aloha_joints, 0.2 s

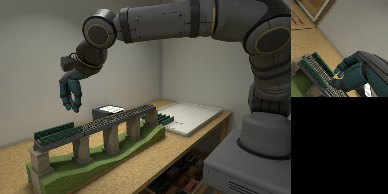R joints 84 -45 114 74 15 51 40, 435 412 1056, 8 -2 -100, 99 8 8, 13, tips 13 26 104, 18 52 105, 3 52 106. Torso joints 539. Base. Camera 6 622 1181, 64 -74 -23, -76 -65 -1
[1.469, -0.792, 1.991, 1.283, 0.254, 0.893, 0.691, 0.16, 0.013, 0.026, 0.104, 0.018, 0.052, 0.105, 0.003, 0.052, 0.106, 0.539, 0.000, 0.000, 0.000]

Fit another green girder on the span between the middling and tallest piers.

[1.253, -0.626, 1.825, 1.562, 0.160, 0.805, 0.660, 0.17, 0.012, 0.026, 0.104, 0.018, 0.052, 0.105, 0.003, 0.052, 0.106, 0.539, 0.000, 0.000, 0.000]
